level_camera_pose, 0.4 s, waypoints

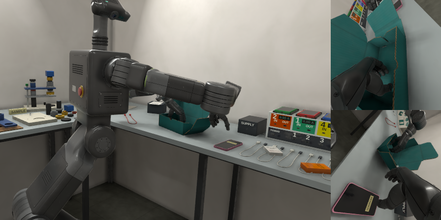R 286 307 1222, 36 91 22, -58 4 81, 72, tips 15 5 124, 21 92 125, 4 92 125, -13 93 122, -28 95 107. L 78 375 1474, -4 99 17, -94 -9 33, 31, tips 15 -23 125, 21 -69 125, 3 -70 125, -13 -70 122, -27 -72 109. Base. Camera 395, 1 19 98, 100 -5 0
R572577555536591522442504581072t500500500i500500500m500500500r500500500l500500500 L519594619496599517406491533031t500500500i500500500m500500500r500500500l500500500 B500500500

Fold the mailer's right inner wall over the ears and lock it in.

R563570568534591526442499581039t500516500i500482500m500480500r500480500l500481503 L519598619493598517406487532046i502471501r500501500
